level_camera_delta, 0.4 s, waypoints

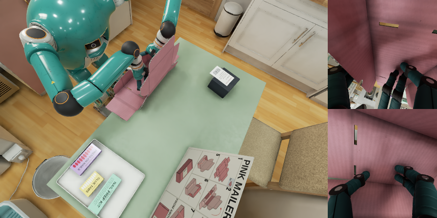R -26 696 471, 24 97 -1, 24 -5 97, 55, tips 0 -37 145, 12 35 146, -12 35 146. L -35 684 569, -45 85 -29, 82 25 -52, 83, tips 0 50 145, 12 -51 147, -12 -50 147. Base. Camera 717, 9 90 43, 99 -10 0

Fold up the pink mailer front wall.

R496492498501500501478t500512500i500488500m500488500 L501510500501501502504t500504500i500500500m500501500 B500500500
